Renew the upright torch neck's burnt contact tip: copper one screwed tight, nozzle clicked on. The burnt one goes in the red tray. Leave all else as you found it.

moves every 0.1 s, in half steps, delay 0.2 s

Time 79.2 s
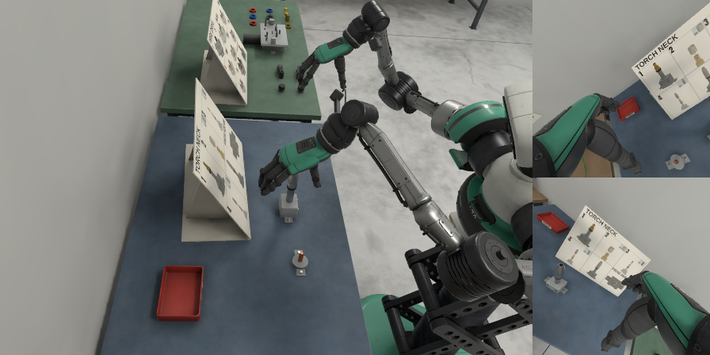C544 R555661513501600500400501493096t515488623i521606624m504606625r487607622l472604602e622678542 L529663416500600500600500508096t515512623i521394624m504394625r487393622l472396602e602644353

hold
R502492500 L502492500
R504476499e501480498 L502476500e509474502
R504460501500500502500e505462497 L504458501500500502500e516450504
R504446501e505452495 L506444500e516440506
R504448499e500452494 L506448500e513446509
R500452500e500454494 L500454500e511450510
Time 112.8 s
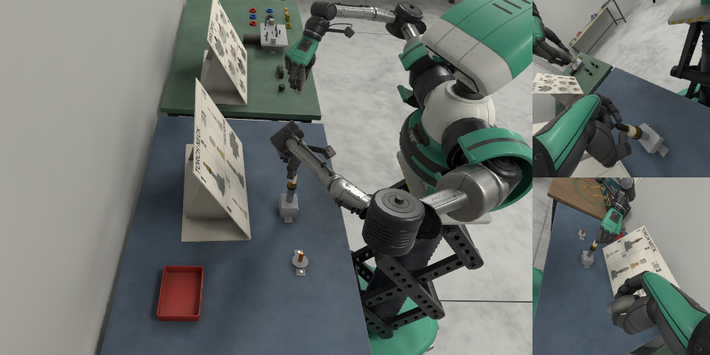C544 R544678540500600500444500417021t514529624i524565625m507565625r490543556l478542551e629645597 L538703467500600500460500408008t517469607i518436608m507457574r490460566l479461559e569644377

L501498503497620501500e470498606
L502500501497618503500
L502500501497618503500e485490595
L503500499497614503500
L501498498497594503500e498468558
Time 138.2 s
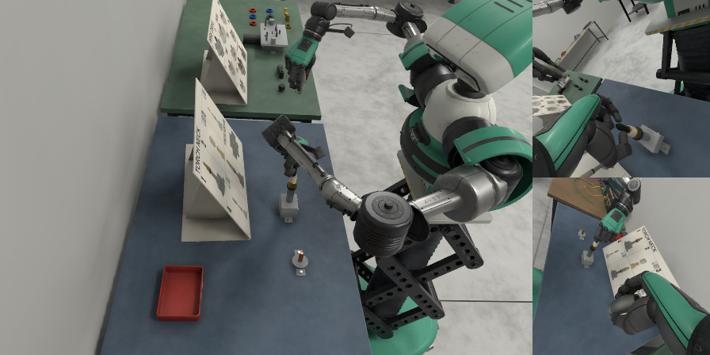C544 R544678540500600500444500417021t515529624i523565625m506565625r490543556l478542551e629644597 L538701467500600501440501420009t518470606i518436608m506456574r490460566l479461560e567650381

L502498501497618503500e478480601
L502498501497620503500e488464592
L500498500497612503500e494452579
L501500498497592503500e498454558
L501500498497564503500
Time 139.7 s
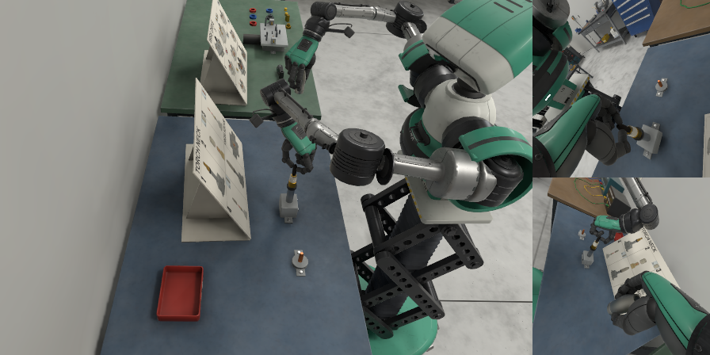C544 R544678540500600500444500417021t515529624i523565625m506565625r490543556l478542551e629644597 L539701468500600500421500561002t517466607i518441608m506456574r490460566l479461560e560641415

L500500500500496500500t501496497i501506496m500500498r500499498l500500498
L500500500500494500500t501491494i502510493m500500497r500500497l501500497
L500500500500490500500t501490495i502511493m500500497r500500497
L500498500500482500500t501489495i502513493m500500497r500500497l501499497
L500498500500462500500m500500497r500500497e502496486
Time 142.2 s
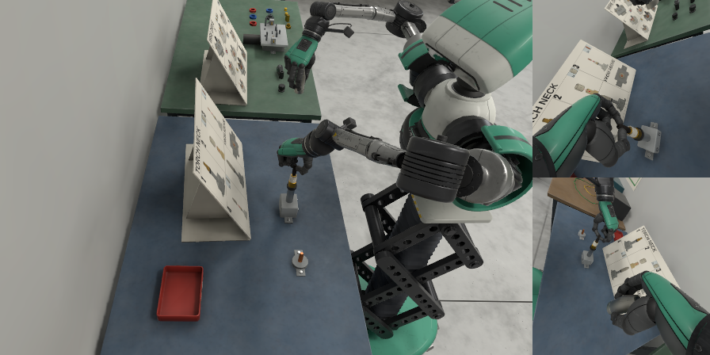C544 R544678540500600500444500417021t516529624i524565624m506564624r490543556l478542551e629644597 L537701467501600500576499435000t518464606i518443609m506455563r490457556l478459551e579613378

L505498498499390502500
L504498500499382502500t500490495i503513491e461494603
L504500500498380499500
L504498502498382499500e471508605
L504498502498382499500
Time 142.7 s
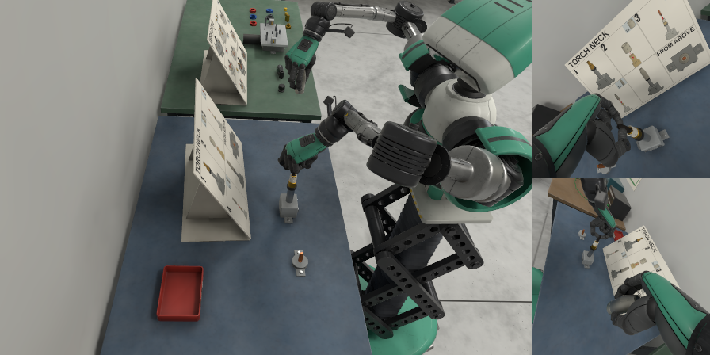C544 R544678540500600500444500417021t516529624i524565624m506564624r490543556l478542551e629644597 L538700466500600501597499526000t519465606i518443609m506455563r490457556l478459551e570617391

L504500502496382498500e484516588
L504500502496384498500
L502498501498402499500e492520551
L502500501498426499500
L500496500498460499500
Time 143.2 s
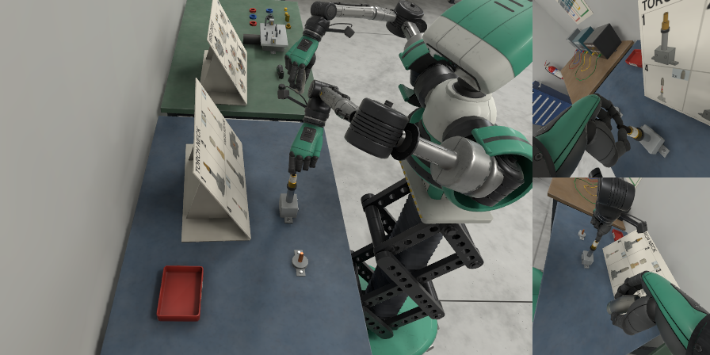C544 R544678540500600500444500417021t516529624i524565624m506564624r490543556l478542551e629644597 L539700467500600501524499597000t518465606i518443609m506455563r490457556l478459551e564621414

L501494498
L503492499
L503492499500500500500e505486504
Rt500517495
L500498500
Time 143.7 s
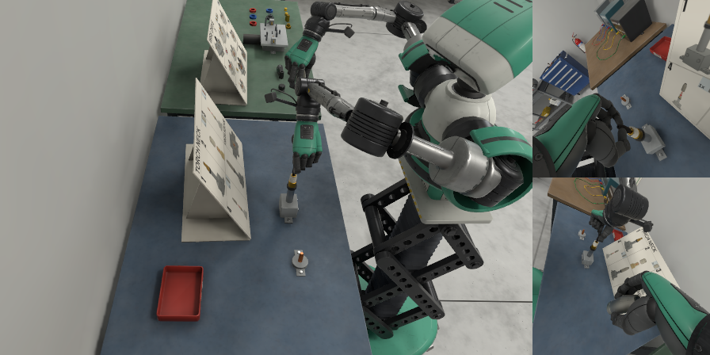C544 R544678540500600500444500417021t516529624i524565624m506564624r490543556l478542551e629644597 L539699467500600500499500600000t518465606i518443609m506455563r490457556l478459551e564624418

hold
Li503514490
L500494500500502500500
L499478497500512500500
Rt503516495 L496464490500524500500
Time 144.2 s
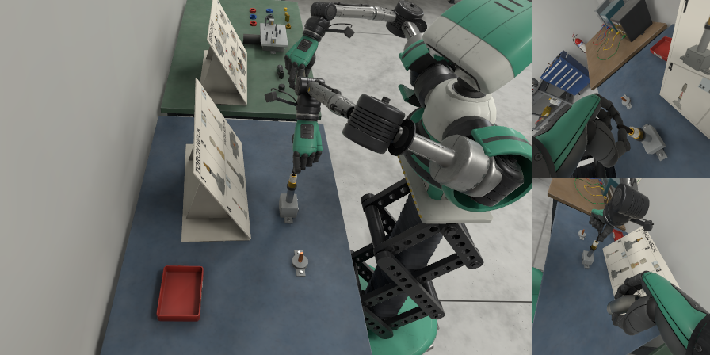C544 R544678540500600500444500417021t514529624i524565624m506565625r490543556l478542551e629644597 L539699467500600500499500600000t518465606i519443609m506455563r490457556l478459551e564622419

L480468458500536500500
L465482426500544500500
L458496407500546500500e520478409
L456504407500544500500
L458508407500542500500
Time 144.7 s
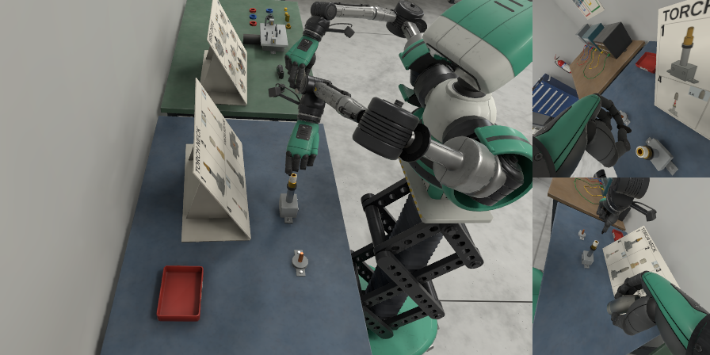C544 R544678540500600500444500417021t515529624i524565624m506564625r490543556l478542551e629644597 L534693456500600500528500596000t518465606i519444609m506455563r490457556l478459551e566617408

L457510409499538502500
L454512410499538502500e534504417
L450516411499538502500e535508424
L446518415499538502500e534520427
L442522420499538502500e529542428
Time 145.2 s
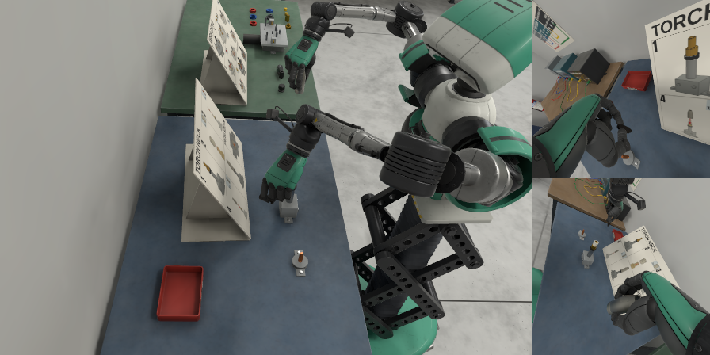C544 R544678540500600500444500417021t515529624i524565624m506564625r490543556l478542551e629644597 L521696432500600500562499579000t518465606i519444609m506455563r490457556l478459551e574616384

L435528426500538500500e524554436
L431532431500538500500e519558447
L426534438499538502500
L422536442499538502500
L420540448501538503500
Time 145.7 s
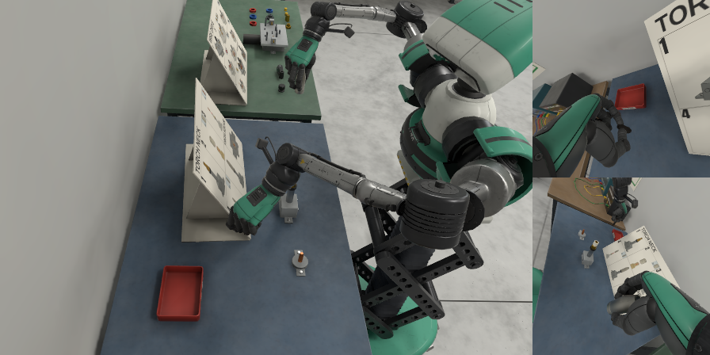C544 R544678540500600500444500417021t515529624i524565624m506564625r490543556l478542551e629644597 L505703412501600500585499552000t518465606i519444609m506455563r490457556l478459551e581627366

L419542450501536503500t500490496i502514489
L419542450501536503500
L420540452501536503500
L425538457501534503500
L433534462501530503500
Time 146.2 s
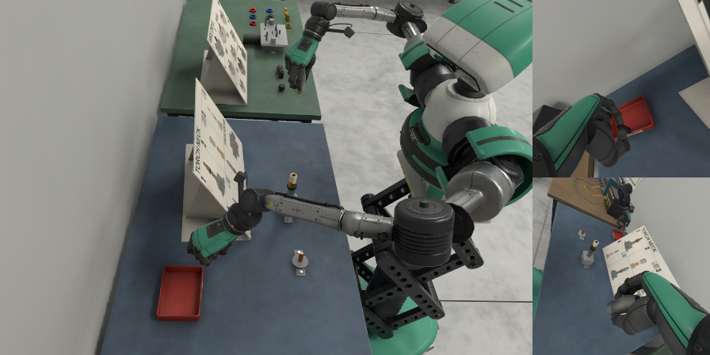C544 R544678540500600500444500417021t515529624i524565624m506564625r490543556l478542551e629644597 L483714398501600500598499520001t518465606i520444608m506455563r490457556l478459551e579636365

Rt503517495i498490498m500492497 L447526472501522503500
L461518480501516503500
L480510490
L494502498
L499498502
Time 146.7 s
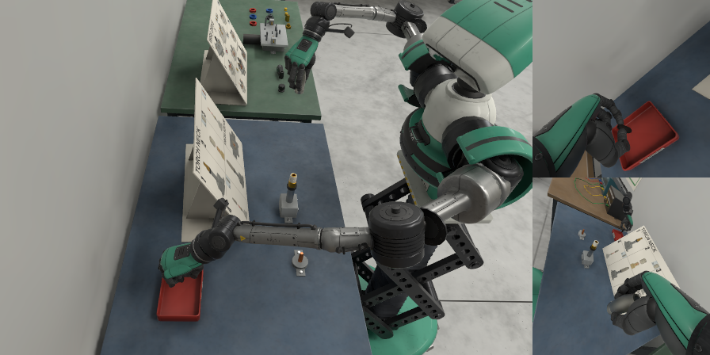C544 R544678540500600500444500417021t516529624i524565625m506564625r490543556l478542551e629644597 L469721390500600500600500497001t518465606i520444608m506455563r490457556l478459551e573647371

hold
hold
hold
L501510503500502500500e496498505
L502522505
L502538505
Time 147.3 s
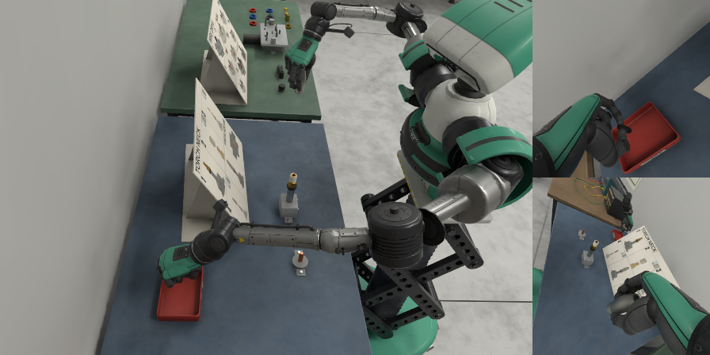C544 R544678540500600500444500417021t516529624i524565625m506564625r490543556l478542551e629644597 L469721390500600500600500498001t518465606i520444608m506455563r490457556l478459551e573648372

L502548505501500498500
L503546503
L502536501
L500524500
L502518501
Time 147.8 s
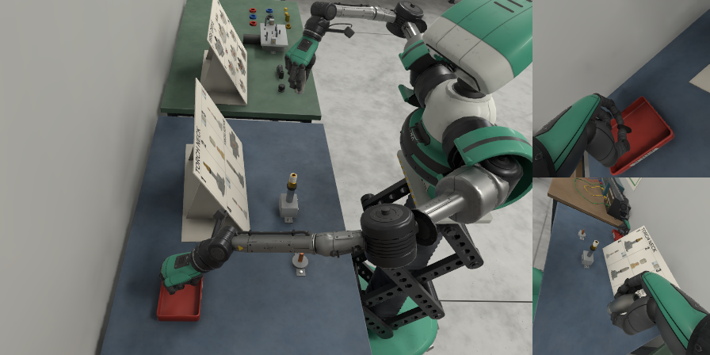C544 R544678540500600500444500417021t516529624i524565625m506564625r490543556l478542551e629644597 L470731391501600500600499497001t518465606i520444608m506455563r490457556l478459551e571652374

L500512500t502490496
L500510500
hold
hold
hold
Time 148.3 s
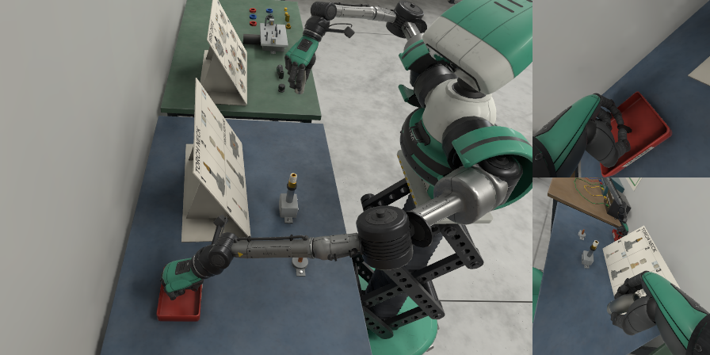C544 R544678540500600500444500417021t516529624i524565625m506564625r490543556l478542551e629644597 L470736391501600500600499497001t518465606i520444608m506455563r490457556l478459551e570656376

L501500498t500495498i500507495
L501502498t499500500i500501500
Lt500501500i500499500
Lt500502500i500498500
Lt500503500i500498500
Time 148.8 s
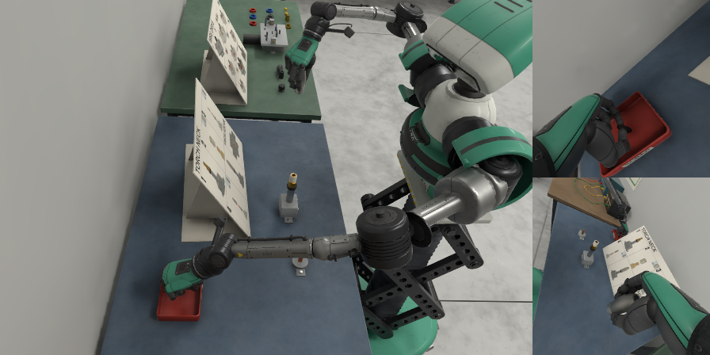C544 R544678540500600500444500417021t516529624i524565625m506564625r490543556l478542551e629644597 L469736391500600500600500497001t518466606i519444608m506455563r490457556l478459551e570656376

Lt500503501i500497500
Lt499507501i499491500m500501504r500500503l500500502
Lt499504500m500501506r500501504l500501503
Li498495499m500500506r500502507l501502506
Lm500500506
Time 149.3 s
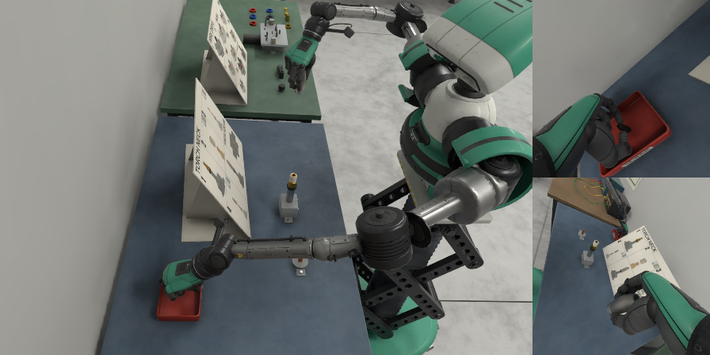C544 R544678540500600500444500417021t516529624i524565625m506564625r490543556l478542551e629644597 L470737391501600500600499497009t518471607i519438608m506456564r490457557l478459552e570656376

Lm500500505r500499503l500500503
Lm500501504r500500502l500500502
L500494500m500500502r500500502
L500476500500506500500r500501502
L502454501500512500500l501500501
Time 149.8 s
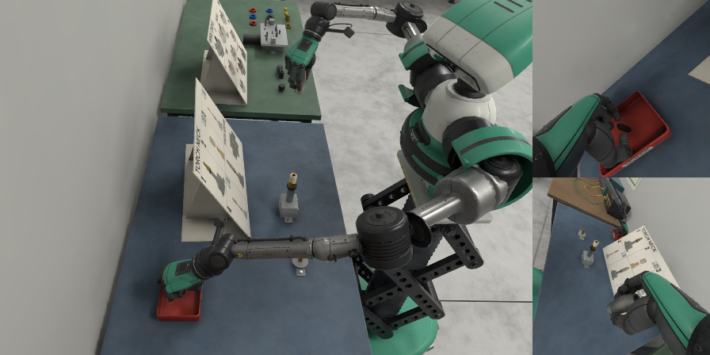C544 R544678540500600500444500417021t516529624i524565625m506564625r490543556l478542551e629644597 L470737391501600500600499497013t517473607i518433607m506456573r490458564l478460558e570656376

L510426502500518500500e516460472
L521414506500522500500
L551436518500524500500
L583470529500524500500
L600492536500524500500
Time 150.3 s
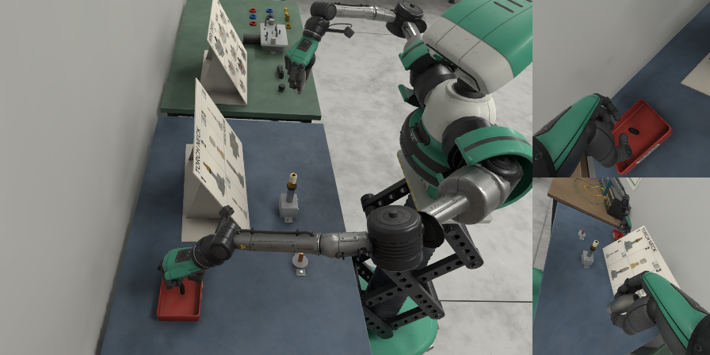C544 R544678540500600500444500417021t516529624i524565625m506564625r490543556l478542551e629644597 L471723391500600500599500485013t517473607i517433607m506456574r490459566l479461559e574649370

L602500537503522499500e561486445
L602504537503520499500e557486454
L603504538501520498500
L603504539501520498500
L603506538502520496500
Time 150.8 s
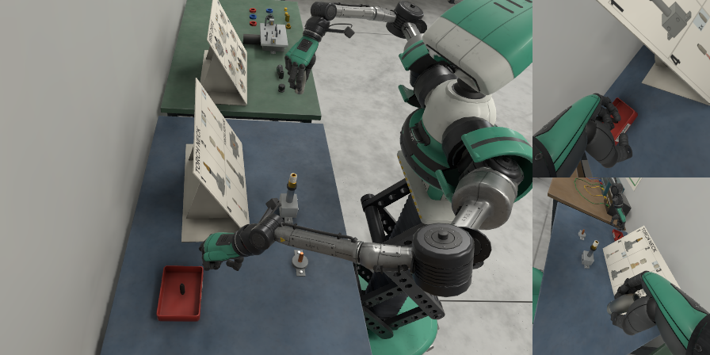C544 R544678540500600500444500417021t516529624i524565625m506564625r490543556l478542551e629644597 L496719400499600500594501465013t517473607i517433607m506456574r490459566l479461559e589643355

L602504537501520498500
L602504537501520498500
L603506538501520498500
Rt501516495i498489496m500493497 L602506537499522497500
L593508536501522498500
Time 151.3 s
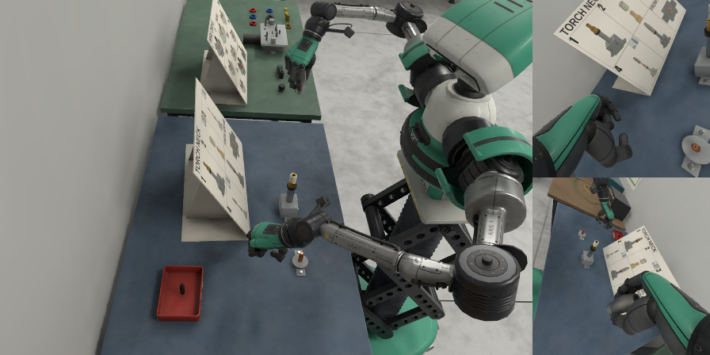C544 R544678540500600500444500417021t516529624i524565625m506564625r490543556l478542551e629644597 L522720410499600500586501449013t517473607i517433607m506456574r490459566l479461559e605645346

L579514530501520498500
L551528518501518498500
L523534507501516498500
Rt503518495m500494498 L506524502
hold
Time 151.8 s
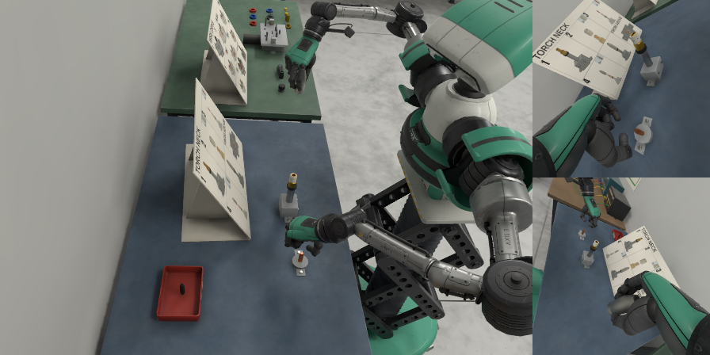C544 R544678540500600500444500417021t515528624i524564625m506564624r490543556l478542551e629644597 L544724418499600500575500434013t517473607i517433607m506456574r490459566l479461559e615649342

hold
hold
hold
hold
L500504500500488500500
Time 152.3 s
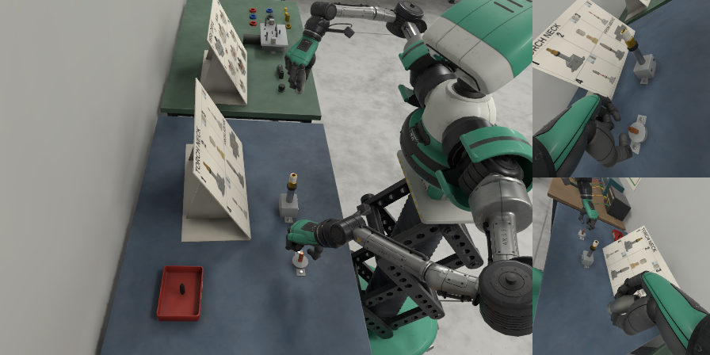C544 R544678540500600500444500417021t515528624i524564625m506564625r490543556l478542551e629644597 L545727418500600500572500431013t517473607i517433607m506456574r490459566l479461559e615649342

L499508502500474500500
L500514504500458500500
L498516504500446500500
L498518504500440500500
L498518504500440500500
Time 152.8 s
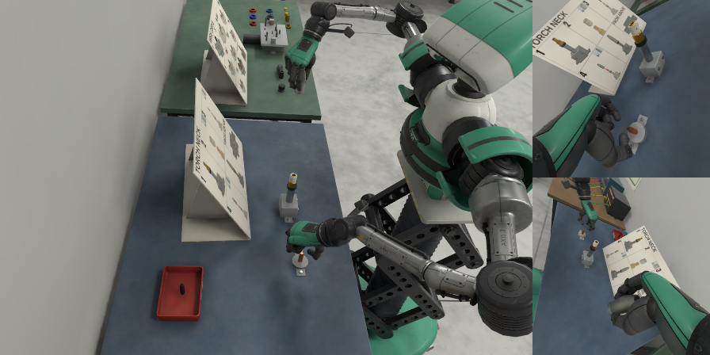C544 R544678540500600500444500417021t515528624i524564625m506564625r490543556l478542551e629644597 L545728419500600500583500445013t517473607i517433607m506456574r490459566l479461559e614650343

L501520503500442500500
L502522501502446501500e456512519
L503522499500450500500
L503518499500456500500
L502514501500466500500
